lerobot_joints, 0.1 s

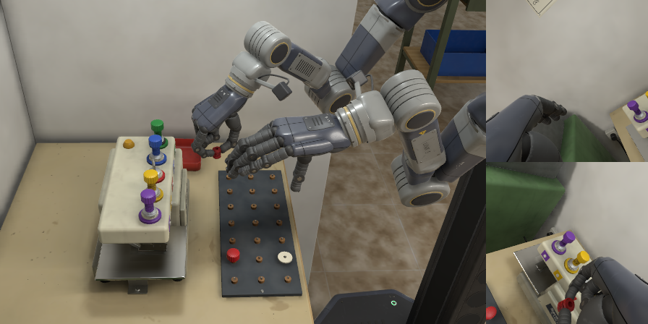R joints 1 34 -30 97 11 -90 12, 521 -25 1013, 0 0 -100, 93 36 0, 4, tips 18 33 106, 18 59 108, 7 45 62, -10 42 56, -22 42 51. L joints -55 28 60 136 -9 -84 -22, 467 191 1138, 47 0 -88, -88 -1 -47, 96, tips 15 12 123, 21 -106 124, 4 -106 125, -13 -107 122, -28 -104 102. Torso joints 668. Base. Camera 610 819 1661, -13 -78 -62, -99 14 4
{"right_j1.pos": 1.0, "right_j2.pos": 34.4, "right_j3.pos": -29.5, "right_j4.pos": 96.7, "right_j5.pos": 11.0, "right_j6.pos": -89.8, "right_j7.pos": 12.0, "right_grip.pos": 4, "right_thumb_x.pos": 18.0, "right_thumb_y.pos": 32.6, "right_thumb_z.pos": 106.4, "right_index_x.pos": 18.1, "right_index_y.pos": 59.1, "right_index_z.pos": 108.4, "right_middle_x.pos": 6.5, "right_middle_y.pos": 44.6, "right_middle_z.pos": 62.4, "right_ring_x.pos": -10.0, "right_ring_y.pos": 42.3, "right_ring_z.pos": 55.9, "right_little_x.pos": -22.0, "right_little_y.pos": 42.3, "right_little_z.pos": 50.8, "left_j1.pos": -55.4, "left_j2.pos": 28.4, "left_j3.pos": 60.0, "left_j4.pos": 135.9, "left_j5.pos": -9.2, "left_j6.pos": -84.3, "left_j7.pos": -21.8, "left_grip.pos": 100, "left_thumb_x.pos": 15.1, "left_thumb_y.pos": 12.0, "left_thumb_z.pos": 123.1, "left_index_x.pos": 21.1, "left_index_y.pos": -105.7, "left_index_z.pos": 124.2, "left_middle_x.pos": 4.0, "left_middle_y.pos": -106.2, "left_middle_z.pos": 125.3, "left_ring_x.pos": -12.5, "left_ring_y.pos": -106.9, "left_ring_z.pos": 121.5, "left_little_x.pos": -28.1, "left_little_y.pos": -104.4, "left_little_z.pos": 102.2, "t1.pos": 667.5, "forward.pos": 0.0, "left.pos": 0.0, "turn_left.pos": 0.0}

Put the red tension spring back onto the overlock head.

{"right_j1.pos": 1.1, "right_j2.pos": 41.3, "right_j3.pos": -27.0, "right_j4.pos": 88.3, "right_j5.pos": 14.6, "right_j6.pos": -88.1, "right_j7.pos": 9.2, "right_grip.pos": 0, "right_thumb_x.pos": 17.7, "right_thumb_y.pos": 36.9, "right_thumb_z.pos": 103.7, "right_index_x.pos": 19.3, "right_index_y.pos": 51.9, "right_index_z.pos": 104.8, "right_middle_x.pos": 6.5, "right_middle_y.pos": 44.6, "right_middle_z.pos": 62.3, "right_ring_x.pos": -10.6, "right_ring_y.pos": 41.8, "right_ring_z.pos": 56.5, "right_little_x.pos": -21.6, "right_little_y.pos": 42.3, "right_little_z.pos": 50.7, "left_j1.pos": -55.4, "left_j2.pos": 28.5, "left_j3.pos": 60.0, "left_j4.pos": 135.9, "left_j5.pos": -9.2, "left_j6.pos": -84.4, "left_j7.pos": -21.8, "left_grip.pos": 100, "left_thumb_x.pos": 15.1, "left_thumb_y.pos": 12.0, "left_thumb_z.pos": 123.1, "left_index_x.pos": 21.1, "left_index_y.pos": -105.7, "left_index_z.pos": 124.2, "left_middle_x.pos": 4.0, "left_middle_y.pos": -106.2, "left_middle_z.pos": 125.3, "left_ring_x.pos": -12.5, "left_ring_y.pos": -106.9, "left_ring_z.pos": 121.5, "left_little_x.pos": -28.1, "left_little_y.pos": -104.4, "left_little_z.pos": 102.2, "t1.pos": 667.5, "forward.pos": 0.1, "left.pos": -0.1, "turn_left.pos": 0.0}
